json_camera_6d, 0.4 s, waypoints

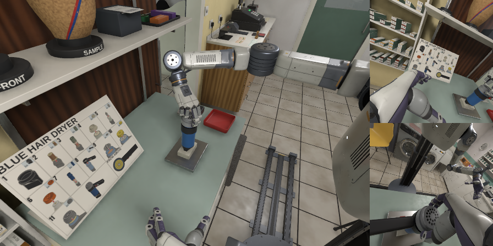R 18 -20 767, -3 77 64, 53 56 -64, 63, tips 15 7 125, 24 86 125, 6 85 126, -10 43 57, -22 41 51. L -10 219 447, 8 -17 98, 99 9 -6, 96, tips 15 12 123, 21 -106 124, 4 -106 125, -13 -107 122, -28 -104 102. Base. Camera 688, 3 -77 -64
{"right": {"position": [0.018, -0.020, 0.767], "rotation": [0.848, -0.317, 0.425, 0.529, 0.557, -0.640], "gripper": 0.063, "thumb": [0.015, 0.007, 0.125], "index": [0.024, 0.086, 0.125], "middle": [0.006, 0.085, 0.126], "ring": [-0.010, 0.043, 0.057], "little": [-0.022, 0.041, 0.051]}, "left": {"position": [-0.010, 0.219, 0.447], "rotation": [0.082, -0.980, -0.180, 0.994, 0.094, -0.064], "gripper": 0.096, "thumb": [0.015, 0.012, 0.123], "index": [0.021, -0.106, 0.124], "middle": [0.004, -0.106, 0.125], "ring": [-0.013, -0.107, 0.122], "little": [-0.028, -0.104, 0.102]}, "base": [0.000, 0.000, 0.000]}

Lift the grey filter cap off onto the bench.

{"right": {"position": [0.019, -0.020, 0.768], "rotation": [0.849, -0.319, 0.421, 0.527, 0.560, -0.639], "gripper": 0.074, "thumb": [0.015, 0.002, 0.124], "index": [0.024, 0.091, 0.125], "middle": [0.006, 0.091, 0.126], "ring": [-0.010, 0.040, 0.061], "little": [-0.021, 0.040, 0.055]}, "left": {"position": [-0.010, 0.219, 0.447], "rotation": [0.081, -0.980, -0.180, 0.994, 0.094, -0.064], "gripper": 0.096, "thumb": [0.015, 0.012, 0.123], "index": [0.021, -0.106, 0.124], "middle": [0.004, -0.106, 0.125], "ring": [-0.013, -0.107, 0.122], "little": [-0.028, -0.104, 0.102]}, "base": [0.000, 0.000, 0.000]}
